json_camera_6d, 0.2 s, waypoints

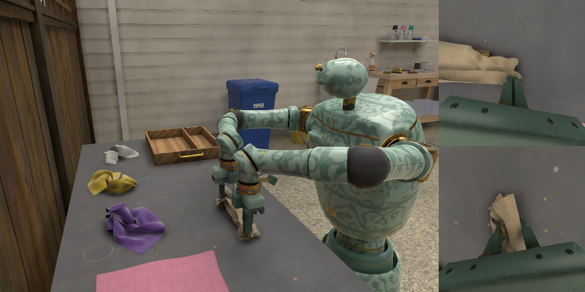R 33 183 1081, 0 95 33, 96 -10 28, 35. L 81 237 897, 0 94 33, 32 31 -90, 2. Base. Camera 563, 0 -94 -33
{"right": {"position": [0.033, 0.183, 1.081], "rotation": [-0.293, -0.312, 0.904, 0.956, -0.097, 0.276], "gripper": 0.035}, "left": {"position": [0.081, 0.237, 0.897], "rotation": [0.948, -0.106, 0.299, 0.317, 0.310, -0.896], "gripper": 0.002}, "base": [0.000, 0.000, 0.000]}

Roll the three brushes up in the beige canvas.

{"right": {"position": [0.033, 0.183, 1.081], "rotation": [-0.293, -0.312, 0.904, 0.956, -0.089, 0.279], "gripper": 0.029}, "left": {"position": [0.081, 0.237, 0.897], "rotation": [0.948, -0.105, 0.299, 0.317, 0.310, -0.897], "gripper": 0.003}, "base": [0.000, 0.000, 0.000]}
